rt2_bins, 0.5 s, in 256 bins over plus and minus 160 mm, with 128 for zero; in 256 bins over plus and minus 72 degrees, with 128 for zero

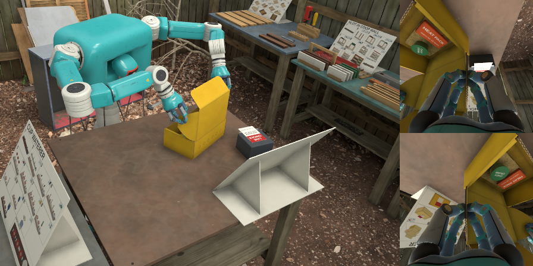R 529 -141 948, 45 25 -86, 17 92 36, 3, tips 0 -8 123, 8 0 122, 0 8 123, -8 0 123. L 550 159 947, 42 -31 -85, -5 93 -36, 3, tips 0 9 123, 7 0 124, 0 -7 124, -9 0 123. Base. Camera 1150 -1199 1706, -38 74 -55, 86 51 9

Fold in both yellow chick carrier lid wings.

0 120 152 126 131 125 75 255 128 128 128 128 128 128 128 128 128 128 128 128 117 106 126 124 126 180 255 128 128 128 128 128 128 129 127 128 128 128 128 128 128 128
